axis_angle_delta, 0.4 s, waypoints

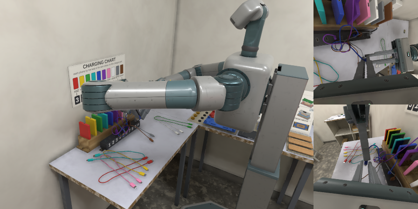R 554 34 150, 0 83 -56, 96 -17 -24, 18. L 562 57 168, 0 -57 -82, 0 -82 57, 7. Base. Camera -51 961 733, 44 -80 -41, -86 -50 6

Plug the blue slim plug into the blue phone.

right position: -0.1 -0.2 -0.3
left position: 0.0 0.0 0.0; rotation: 0.62 -0.05 0.78 0.1; gripper: 0.0
base: 0.0 0.0 0.0
